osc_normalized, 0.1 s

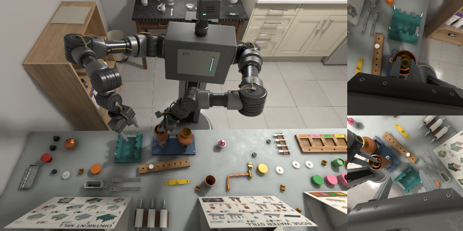R 542 -276 343, 10 25 -96, 92 -38 0, 73. L 442 -158 233, 7 -50 -87, -99 -13 0, 21. Base. Camera 911 -42 1090, -54 -6 -84, -12 99 1

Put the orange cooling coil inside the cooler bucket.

[0.000, 0.000, 0.000, 0.000, 0.000, 0.000, -0.32, -0.001, 0.001, -0.004, 0.000, 0.000, 0.000, 1.00, 0.000, 0.000, 0.000]
